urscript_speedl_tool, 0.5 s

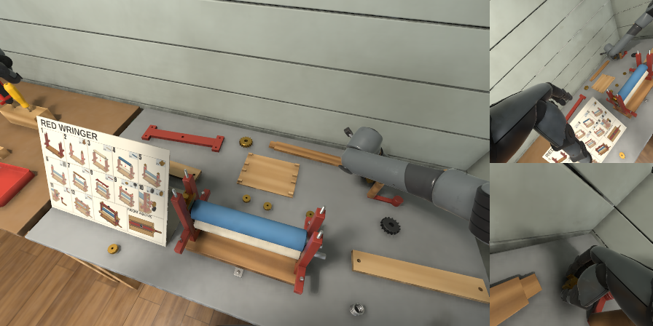R 442 665 498, 1 100 0, 99 -1 14, 22, tips 17 27 123, 25 66 125, 6 65 124, -14 65 121. L -350 162 243, 1 100 1, -57 1 -82, 96, tips 17 13 122, 29 -106 123, 6 -107 125, -18 -107 121. Base. Head 0 50. Camera 686, 0 77 64, 100 0 0

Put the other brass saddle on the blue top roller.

speedl(in_tool([0.000, -0.001, -0.037, 0.00, 0.00, 0.00]), a=5) # right
rq_move(234) # right
set_thumb([0.000, 0.000, 0.000]) # right
set_index([0.000, -0.002, -0.001]) # right
set_middle([0.000, -0.002, -0.001]) # right
set_ring([0.000, -0.002, -0.001]) # right
speedl(in_tool([0.000, 0.000, 0.000, 0.00, 0.00, 0.00]), a=5) # left
rq_move(0) # left
set_thumb([0.000, 0.000, 0.000]) # left
set_index([0.000, 0.000, 0.000]) # left
set_middle([0.000, 0.000, 0.000]) # left
set_ring([0.000, 0.000, 0.000]) # left
set_base([0.000, 0.000, 0.000])
set_head([0.00, 0.00])
